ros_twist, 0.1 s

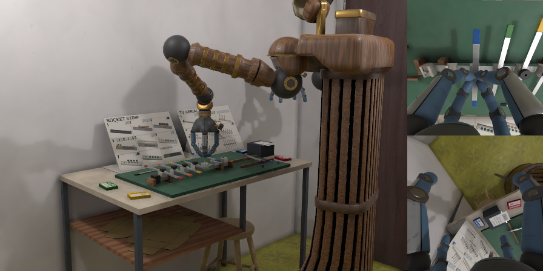R 450 -678 318, 0 0 -100, 0 100 0, 195, tips 0 -110 179, 109 0 179, 0 109 179, -109 0 179. L 531 137 112, 0 0 -100, -51 86 0, 11, tips 0 15 177, 15 -1 178, 2 -15 177, -15 2 178. Base. Camera -611 1918 573, 53 -83 -17, -84 -54 0

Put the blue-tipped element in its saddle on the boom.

right_twist: {linear: {x: 0.000, y: 0.000, z: 0.000}, angular: {x: 0.00, y: 0.00, z: 0.00}}
right_gripper: {position: 0.195}
right_thumb: {thumb_x: 0.000, thumb_y: 0.000, thumb_z: 0.000}
right_index: {index_x: 0.000, index_y: 0.000, index_z: 0.000}
right_middle: {middle_x: 0.000, middle_y: 0.000, middle_z: 0.000}
right_ring: {ring_x: 0.000, ring_y: 0.000, ring_z: 0.000}
left_twist: {linear: {x: 0.001, y: -0.006, z: -0.024}, angular: {x: -0.01, y: -0.05, z: 0.12}}
left_gripper: {position: 0.000}
left_thumb: {thumb_x: 0.000, thumb_y: 0.000, thumb_z: 0.000}
left_index: {index_x: 0.000, index_y: 0.000, index_z: 0.000}
left_middle: {middle_x: 0.000, middle_y: 0.000, middle_z: 0.000}
left_ring: {ring_x: 0.000, ring_y: 0.000, ring_z: 0.000}
cmd_vel: {linear: {x: 0.000, y: 0.000}, angular: {z: 0.00}}
